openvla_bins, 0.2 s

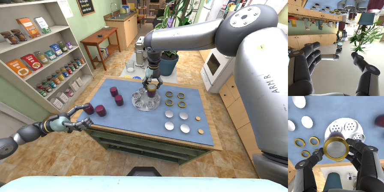R 55 -67 661, 1 67 75, -98 -16 15, 60, tips 0 -39 145, 23 34 146, 0 39 147, -23 29 146. L -293 91 494, 90 -31 31, -44 -67 60, 84, tips 0 52 145, 23 -49 147, 0 -50 147, -23 -49 147. Base. Camera 1544, 0 -67 -74

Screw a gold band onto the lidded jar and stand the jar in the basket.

127 136 129 128 128 128 91 128 128 128 128 128 128 128 128 128 128 128 128 128 128 128 128 128 128 170 128 128 128 128 128 128 128 128 128 128 128 128 128 128 128
